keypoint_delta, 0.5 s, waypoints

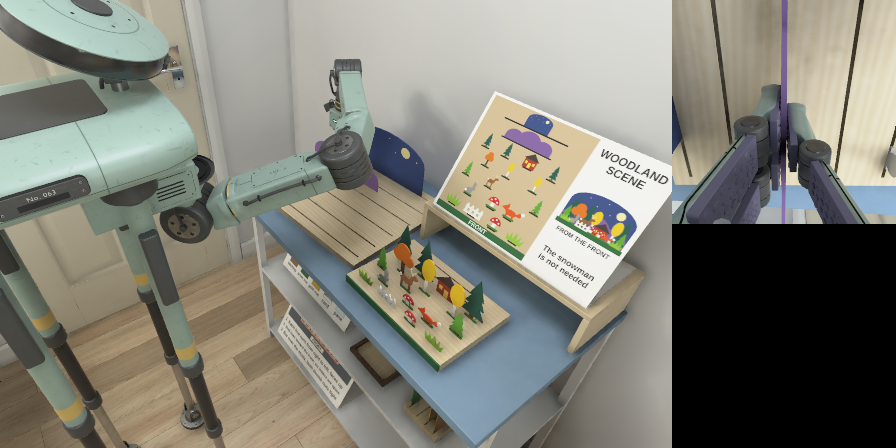R 34 704 1181, 0 100 0, -75 0 -66, 2. Base. Camera 824, 1 63 77, 100 -1 0

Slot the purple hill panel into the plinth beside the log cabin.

R587479337498500496504501503 B500500500
